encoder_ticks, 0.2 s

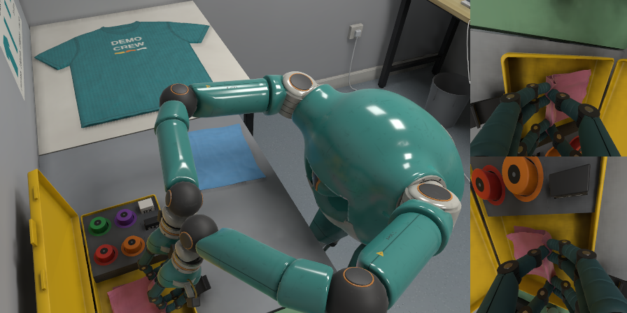R joints 127 44 -83 91 -103 81 85, 615 -19 827, 39 -1 -92, -91 13 -38, 0, tips 0 -8 146, 12 5 146, -12 4 147. L joints 134 53 -96 95 -94 66 68, 621 58 826, 37 -7 -93, 92 -10 38, 0, tips 0 7 145, 12 -5 146, -12 -4 146. Torso joints 309. Base. Camera 696 507 1689, -35 -63 -70, -88 48 0
3488,2551,1108,3086,873,2964,3013,0,0,-8,146,12,5,146,-12,4,147,3572,2649,956,3131,977,2798,2818,0,0,7,145,12,-5,146,-12,-4,146,309,0,0,2048

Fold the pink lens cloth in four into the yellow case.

3481,2551,1105,3100,866,2962,3027,0,0,13,135,12,-10,139,-12,-12,138,3566,2653,953,3147,966,2793,2832,0,0,-12,134,12,8,139,-12,10,139,309,0,0,2048
